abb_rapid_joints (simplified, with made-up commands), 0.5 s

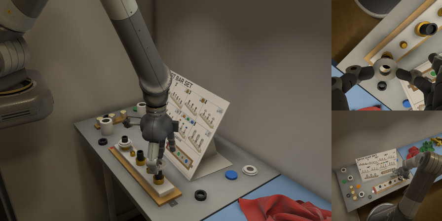R joints 48 38 14 123 -30 25 -71, 413 -256 109, 0 0 -100, 65 76 0, 41, tips 0 -36 159, 30 95 176, 0 28 160, -30 94 177. Torso joints 869. Camera 76 -922 664, 43 78 -45, 87 -49 -2
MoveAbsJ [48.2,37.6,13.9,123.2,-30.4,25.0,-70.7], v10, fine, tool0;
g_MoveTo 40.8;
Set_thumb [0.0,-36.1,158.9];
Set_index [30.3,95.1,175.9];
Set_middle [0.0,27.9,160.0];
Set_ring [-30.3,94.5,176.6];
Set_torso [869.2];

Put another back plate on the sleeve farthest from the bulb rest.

MoveAbsJ [47.7,38.3,13.8,122.8,-30.4,25.0,-70.5], v20, fine, tool0;
g_MoveTo 25.8;
Set_thumb [0.0,-30.7,156.5];
Set_index [30.3,94.8,176.1];
Set_middle [0.0,19.5,156.7];
Set_ring [-30.3,94.4,176.7];
